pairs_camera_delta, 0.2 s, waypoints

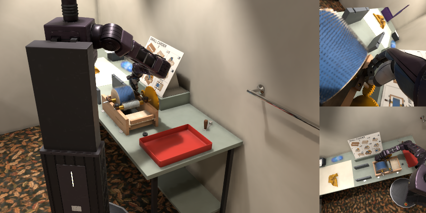R -150 -114 1989, 14 83 53, -50 -40 76, 21, tips 12 19 105, 20 53 105, 5 53 106, -8 36 47, -18 35 43. Base. Camera 963, 1 -88 -47

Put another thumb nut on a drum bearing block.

position x=+0 y=+0 z=+0 rotation rx=+0.0 ry=-0.2 rz=+0.4 grip=+2 thumb thumb_x=-1 thumb_y=-2 thumb_z=+0 index index_x=+0 index_y=+2 index_z=+0 middle middle_x=+0 middle_y=+2 middle_z=+0 ring ring_x=+0 ring_y=-1 ring_z=-1 little little_x=+1 little_y=-1 little_z=+0 | base forward=+0 left=+0 turn_left=+0.0
